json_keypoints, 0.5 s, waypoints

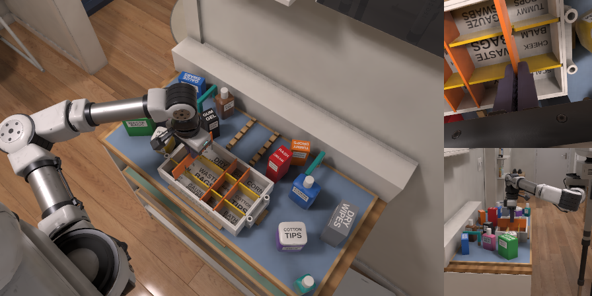R 601 111 120, 0 0 -100, 0 100 0, 3. Base. Camera 319 -255 908, 38 34 -86, 64 -77 -3
{"arm": {"points": [600.7, 111.4, 240.3, 601.1, 99.8, 120.3, 601.0, 122.6, 120.3]}, "base": [0.0, 0.0, 0.000]}

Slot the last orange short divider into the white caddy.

{"arm": {"points": [600.7, 111.4, 232.3, 601.1, 101.2, 112.3, 601.0, 121.2, 112.3]}, "base": [0.0, 0.3, 0.000]}
